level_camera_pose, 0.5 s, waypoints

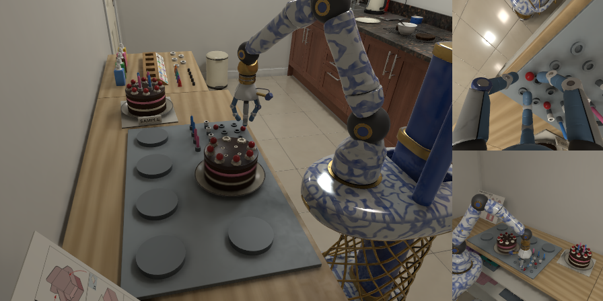R 83 584 1106, 0 100 0, -89 0 -46, 37, tips 0 -26 147, 23 13 146, -23 13 146. Base. Camera 645, 1 55 84, 100 -2 0
R521646526500600500411500454037t500500500i500500500m500500500 B500500500

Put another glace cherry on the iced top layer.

R521653527500600499411499454037t500501500i499500500m501499500
